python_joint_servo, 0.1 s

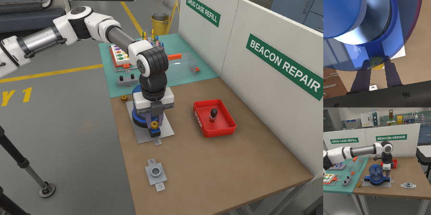R joints -11 102 91 92 79 89 -159, 682 -320 840, 1 1 -100, 97 -22 1, 25. Torso joints 507. Camera 481 -725 1322, 36 64 -68, 88 -48 1
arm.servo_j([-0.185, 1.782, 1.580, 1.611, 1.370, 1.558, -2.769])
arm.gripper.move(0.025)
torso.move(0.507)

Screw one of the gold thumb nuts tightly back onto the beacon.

arm.servo_j([-0.183, 1.760, 1.559, 1.610, 1.386, 1.580, -2.285])
arm.gripper.move(0.015)
